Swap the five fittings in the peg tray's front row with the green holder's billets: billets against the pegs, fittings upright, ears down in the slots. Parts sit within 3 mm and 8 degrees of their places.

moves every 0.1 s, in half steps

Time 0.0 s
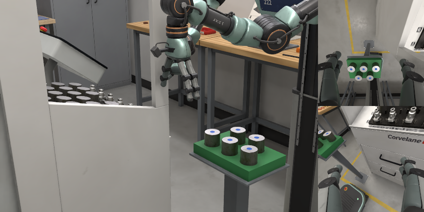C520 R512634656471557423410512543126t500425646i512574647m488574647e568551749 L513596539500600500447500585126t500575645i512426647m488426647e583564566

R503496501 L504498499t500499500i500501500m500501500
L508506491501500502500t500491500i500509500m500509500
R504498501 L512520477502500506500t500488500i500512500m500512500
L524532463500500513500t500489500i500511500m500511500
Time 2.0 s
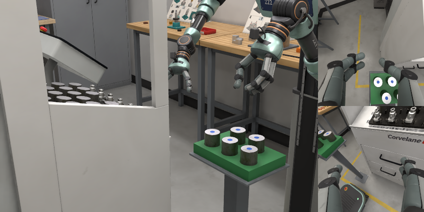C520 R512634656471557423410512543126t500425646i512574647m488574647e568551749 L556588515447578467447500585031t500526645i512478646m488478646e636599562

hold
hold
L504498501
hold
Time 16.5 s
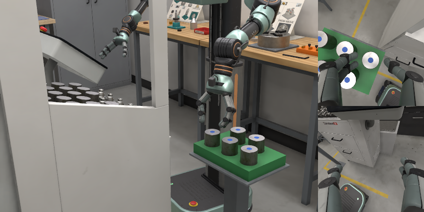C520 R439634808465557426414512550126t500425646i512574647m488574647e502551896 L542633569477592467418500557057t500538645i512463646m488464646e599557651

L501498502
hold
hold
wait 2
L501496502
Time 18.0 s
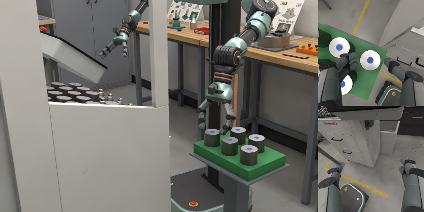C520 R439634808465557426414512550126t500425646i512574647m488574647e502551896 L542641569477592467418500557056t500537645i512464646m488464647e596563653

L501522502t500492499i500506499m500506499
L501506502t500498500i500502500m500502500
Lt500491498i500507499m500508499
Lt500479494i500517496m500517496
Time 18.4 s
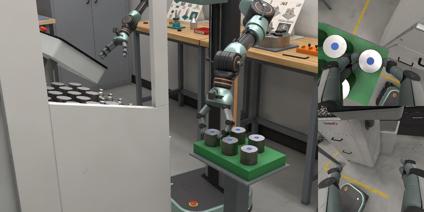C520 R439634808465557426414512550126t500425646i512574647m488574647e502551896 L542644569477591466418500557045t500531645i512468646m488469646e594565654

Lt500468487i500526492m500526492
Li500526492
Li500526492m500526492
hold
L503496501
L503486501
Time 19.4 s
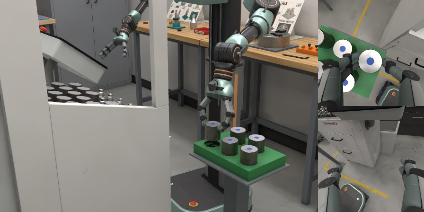C520 R439634807465557426414512550126t500425646i512574647m488574647e502551896 L543635569477591467418500557042t500529645i512470646m488470646e599559652

L500444506
L500468506
L499486504
hold
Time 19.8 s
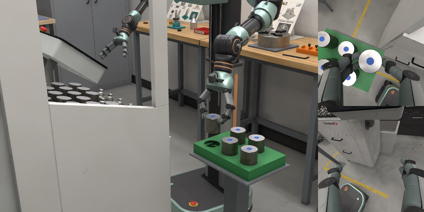C520 R439634807465557426414512550126t500425646i512574647m488574647e502551896 L542631569477591467418500557042t500529645i512470646m488470646e601553650

hold
L490484514498508501500
L475474527496516501500
L455462544494518502500
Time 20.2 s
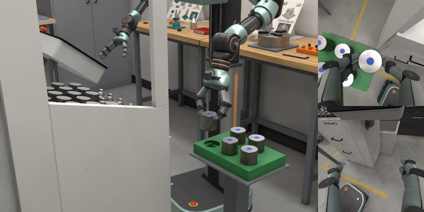C520 R439634807465557426414512550126t500425646i512574647m488574647e502551896 L539628572474591467422500562042t500529645i512470646m488470646e603551649

L440456557495518504500
L424450566497520503500
L420452572497520503500
L416454573497520503500
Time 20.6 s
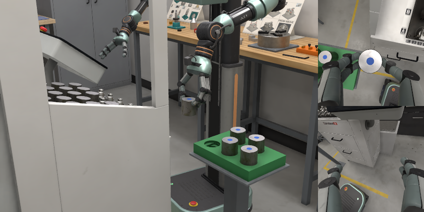C520 R439634807465557426414512550126t500425646i512574647m488574647e502551896 L523620586468589468431501573042t500529645i512470646m488470646e604544648

L420460573496518501500
L415462575495518504500
L413468576495520504500
L415474575497520503500
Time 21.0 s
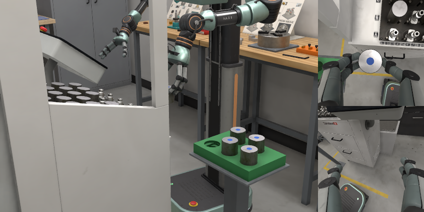C520 R439634807465557426414512550126t500425646i512574647m488574647e502551896 L505614601463588471442502581042t500529645i512470646m488470646e600555650

L413476576497518503500
L412480578495518504500
L413486576494518502500
L413488578494520502500
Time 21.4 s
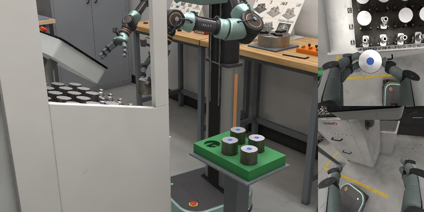C520 R439634807465557426414512550126t500425646i512574647m488574647e502551896 L486612616458587473453504588042t500529645i512470646m488470646e586576659

L415488577495520504500
L413488578497520503500
L415488575497518503500
L415488575495518504500
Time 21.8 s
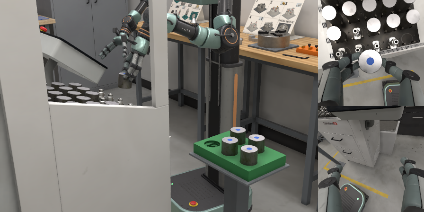C520 R439634808465557426414512550126t500425646i512574647m488574647e502551896 L468611632453585477465506594042t500529645i512470646m488470646e566589673

L413490578495518504500
L413488578495520504500
L415488577495520504500
L416492573497518503500
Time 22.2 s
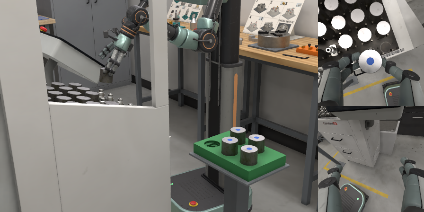C520 R438634808465557426414512550126t500425646i512574647m488574647e502551896 L449610648448583481479509597042t500529645i512470646m488470646e546594690

L419502568497518503500
L430522550497516503500
L448540527497512503500
L469546508
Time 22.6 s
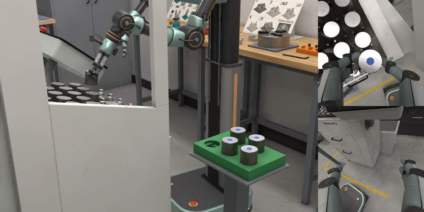C520 R438635808465557426414512550126t500425646i512574647m488574647e502551896 L434617657446583485489511599042t500529645i512470646m488470646e534592700

L486544496499502503500
L495538491
L500532494
L508522498500500500500
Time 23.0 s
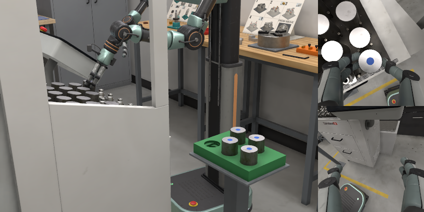C520 R439634808465557426414512550126t500425646i512574647m488574647e502551896 L432626656445582485489511599042t500529645i512470646m488470646e534592701

L514516504
L513508508
L509504510
L509502508
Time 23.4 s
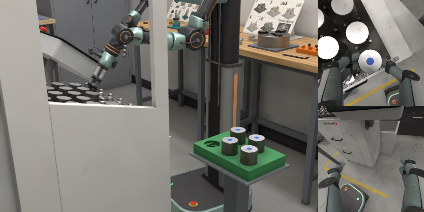C520 R438634808465557426414512550126t500425646i512574647m488574647e502551896 L433628657445582484489512599042t500529645i512470646m488470646e536593701

hold
hold
L506500505t500477492i500521494m500520494
L504498505t500492498i500507499m500507499
L506496505t500501500i500499500m500499500
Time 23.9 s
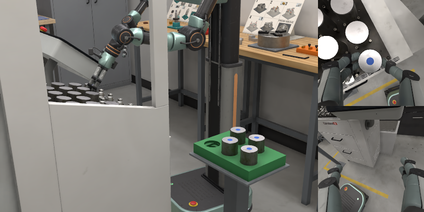C520 R438634808465557426414512550126t500425646i512574647m488574647e502551896 L433629657445582484489512599043t500529645i512469646m488469646e535593702

L506494505t500502500i500498500m500498500
Lt500503500i500498500m500498500
L505498503t500504500i500498500m500498500
L505490503t500503500m500498500
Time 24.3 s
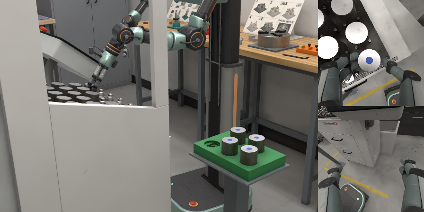C520 R439634808465557426414512550126t500425646i512574647m488574647e502551896 L433628657445582485489511599050t500533645i512465647m488466647e535592702

L507476502502498499500t500496501m500501500
L513460500505486496500t500496501m500501500
L519450494508474493500t500496501
L529456478510468491500t500495500
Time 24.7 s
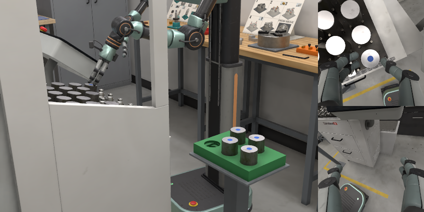C520 R439634808465557426414512550126t500425646i512574647m488574647e502551896 L435621657449584482480508598048t500530646i512464647m488466647e534592702

L540472462510468491500t500493498i500507499m500506499
L546488452510468491500t500497500i500504500m500504500
L542500453510468493500i500506500m500505500
L532504463508472493500i500505500m500505500
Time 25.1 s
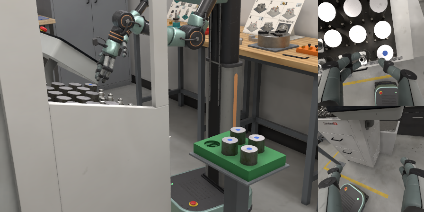C520 R439634808465557426414512550126t500425646i512574647m488574647e502551896 L443618648459588478458503591039t500525645i512469646m488470647e534591696

L524502476505480494500i500505500m500505500
L513500489503490497500t500499500i500502500m500501500
Lt500488496i500508498m500508498
Lt500501500i500502500m500502500
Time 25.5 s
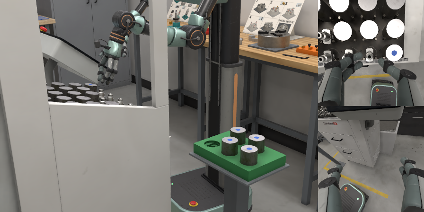C520 R439634808465557426414512550126t500425646i512574647m488574647e502551896 L446618645463590477450502587031t500522645i512474646m488475646e535590694

Lt500503501
hold
hold
L504498499t500501500
L503500497
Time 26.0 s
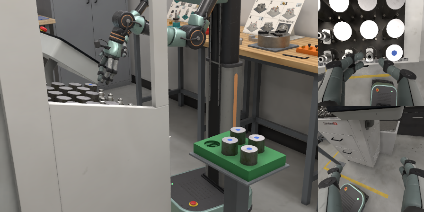C520 R439634808465557426414512550126t500425646i512574647m488574647e502551896 L446618645463590477450502587032t500525646i512475646m488476646e535590694

hold
hold
hold
L499512496
L496530493
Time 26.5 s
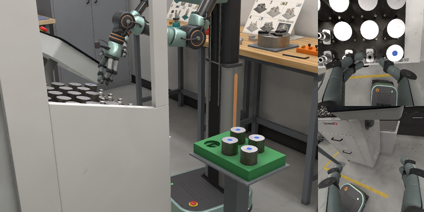C520 R439634808465557426414512550126t500425646i512574647m488574647e502551896 L446620645463590477450502587033t500526646i512475646m488476646e535590694

L493546492
L493550492t500495500i500504500m500504500
L496540493t500488500i500511500m500512500
L499522496i500512500
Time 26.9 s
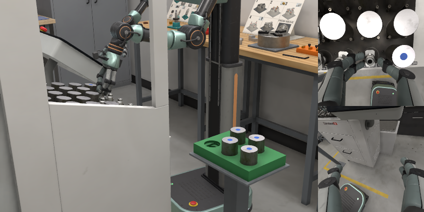C520 R439634808465557426414512550126t500425646i512574647m488574647e502551896 L444629643464590477450502587024t500521646i512479647m488480647e535590694

L501508497t500495498i500503499m500503499
L502502499t500488494i500508497m500509496
Lt500478489i500515493m500516493
Lt500474486i500520491m500521491
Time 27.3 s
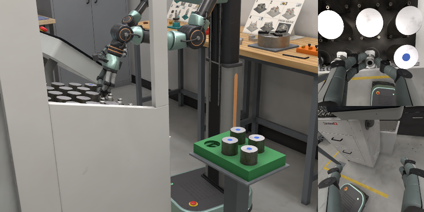C520 R439634808465557426414512550126t500425646i512574647m488574647e502551896 L444630643463590477450502587015t500516645i512484646m488484646e535590694

Lt500476488i500518492m500519492
Lt500482491i500514494m500515494
hold
L503494501
L505484503
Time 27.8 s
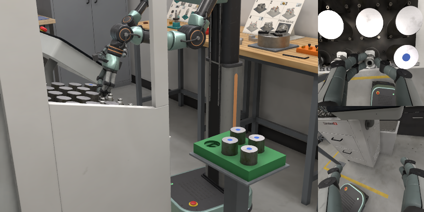C520 R439634808465557426414512550126t500425646i512574647m488574647e502551896 L444630643464590477450502587015t500516644i512484646m488484646e535590694

L508468504
L512444505
L517428507t500480491i500515494m500516494
L515430508t500477489i500518493m500519492
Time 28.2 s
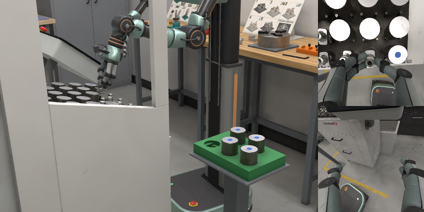C520 R439634808465557426414512550126t500425646i512574647m488574647e502551896 L446620644463590477450502587015t500516644i512484646m488484646e535590694

L513450507t500475486i500520491m500521490
L507472502t500473486i500521491m500522490
hold
Lt500474486
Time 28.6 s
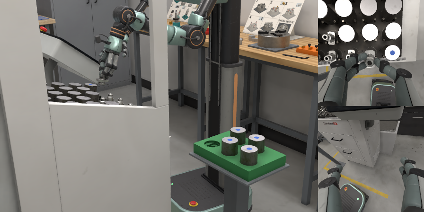C520 R439634808465557426414512550126t500425646i512574647m488574647e502551896 L447614645463590477450502587014t500515644i512484646m488484646e534590693

hold
B500501501
B497510506
B492524515
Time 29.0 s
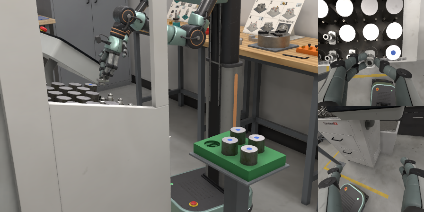C520 R439635807465557426414512550126t500425646i512574647m488574647e502551895 L448614644464590476450503586014t500515644i512484646m488484646e536590692

B488537524
B486543528
B487540525
B491528517
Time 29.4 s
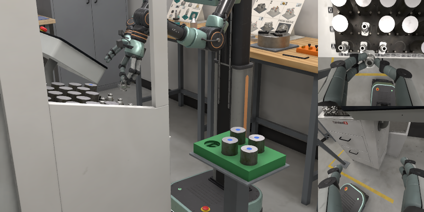C520 R451634784471557424411511543126t500425646i512574647m488574647e506551879 L472614622465590474444502583014t500515644i512484646m488484646e555590678

B496512508
hold
hold
L496496508
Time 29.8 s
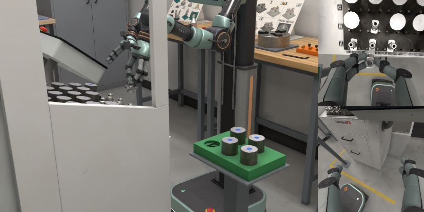C520 R451635783472557423410512542126t500425646i512574647m488574647e507551876 L474614622466590473443502582014t500515644i512484646m488484646e557589677

hold
hold
hold
hold
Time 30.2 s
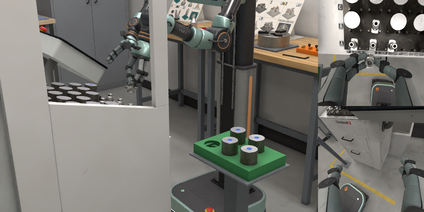C520 R453634781472557423410512542126t500425646i512574647m488574647e507551876 L476614620466590474442502582014t500515644i512484646m488484646e558590676

hold
hold
L516498491
L538498475
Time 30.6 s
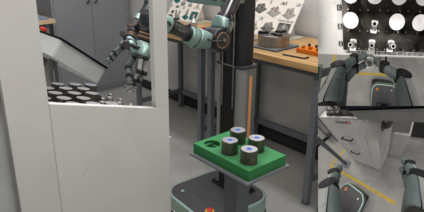C520 R452635782472557423410512542126t500425646i512574647m488574647e507551876 L476614620466590473443503582014t500515644i512484646m488484646e559590676

L560500458
L573500445
L585502437
L587502437
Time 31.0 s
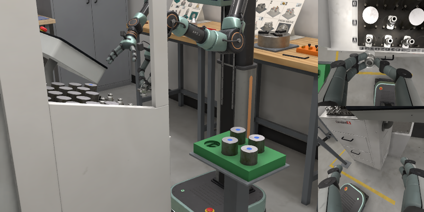C520 R452634782472557423410512542126t500425646i512574647m488574647e507551876 L490615610466590473443502582014t500515644i512484646m488484646e572590666

L592506433
L592508433
L594512433
L593516435
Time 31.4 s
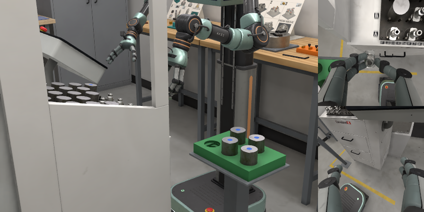C520 R452634782472557423410512542126t500425646i512574647m488574647e507551876 L508617595466590474443502582014t500515644i512484646m488484646e593584653

L589520436503502495500
L587524437507504489500
L583530438508504487500
L581538439508504485500
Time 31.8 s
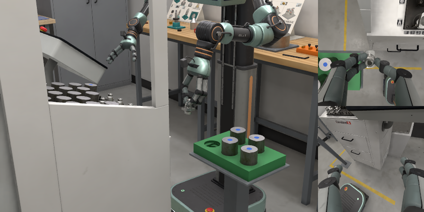C520 R452634782472557423410512542126t500425646i512574647m488574647e507551876 L527623581471593478445502583014t500515644i512484646m488484646e604576645

L575548445508504485500t500475487i500522490
L568560449508504485500
L551566463508504487500
L533564477507504487500
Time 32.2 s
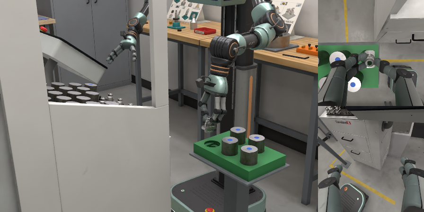C520 R452634782472557423410512542126t500425646i512574647m488574647e507551876 L540635571480597485447502585014t500515644i512484646m488484646e600574643

L515550493505502490500
L504534501502502493500
L501514502
hold
